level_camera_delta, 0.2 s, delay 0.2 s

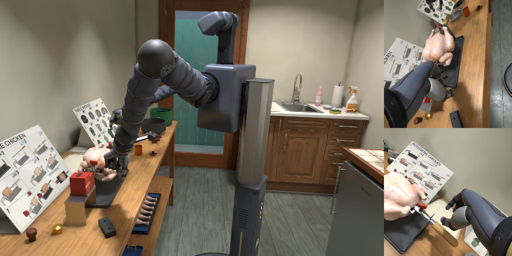R -372 389 1318, -32 92 -22, -89 -37 -27, 12, tips 15 27 125, 15 65 126, 6 44 74, -10 40 66, -21 39 60. L -256 466 951, -1 100 -1, 58 0 -82, 11, tips 15 -28 125, 15 -65 126, 6 -44 74, -10 -40 66, -21 -39 60. Base. Camera 613, 1 27 96, 100 -4 0

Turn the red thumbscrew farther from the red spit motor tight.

R493500470500493477498t500502500i499499500m500500500r500500500l500501500 L513494559497561501501t500500500i500500500m500500499r500500499l500500500 B500500500
